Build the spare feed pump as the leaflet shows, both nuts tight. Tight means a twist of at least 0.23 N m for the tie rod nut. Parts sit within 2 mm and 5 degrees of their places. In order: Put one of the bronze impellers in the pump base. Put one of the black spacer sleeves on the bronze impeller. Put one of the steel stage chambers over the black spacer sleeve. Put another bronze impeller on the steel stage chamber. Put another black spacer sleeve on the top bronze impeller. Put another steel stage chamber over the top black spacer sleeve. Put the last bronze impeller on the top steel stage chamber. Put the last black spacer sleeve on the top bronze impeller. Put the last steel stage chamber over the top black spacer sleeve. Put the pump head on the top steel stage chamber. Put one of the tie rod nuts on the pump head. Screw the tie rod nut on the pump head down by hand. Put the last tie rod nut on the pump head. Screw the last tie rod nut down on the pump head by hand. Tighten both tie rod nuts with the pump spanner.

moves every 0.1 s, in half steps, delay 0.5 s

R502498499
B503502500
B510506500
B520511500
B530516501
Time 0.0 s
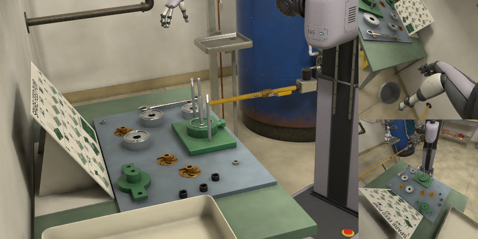C523 R490599718500600500420500439081t513490603i518589604m503590605r489590602e565523701

B539521501
B546526501
B552529501
B556531502
B557531502
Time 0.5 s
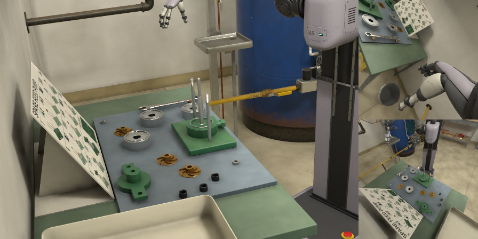C523 R487599711500600500420500439081t513490603i518589604m503590605r489590602e561523693

B557531501
B556531501
B553529501
B547526501
B540522501
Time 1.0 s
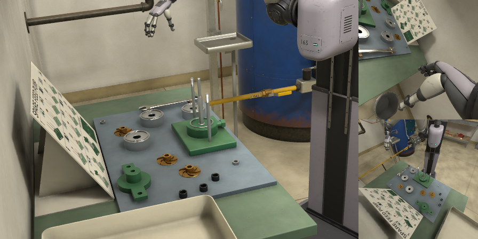C523 R473599679500600500421500439081t513490603i518589604m503590605r489590602e548523663

B532518501
B523513501
B513507500
hold
hold
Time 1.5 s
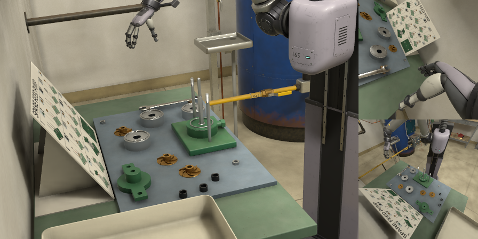C523 R460599650500600500421501439081t513490603i518589604m503590605r489590602e535523635

hold
hold
hold
hold
Ri499500500m500489500r500496501
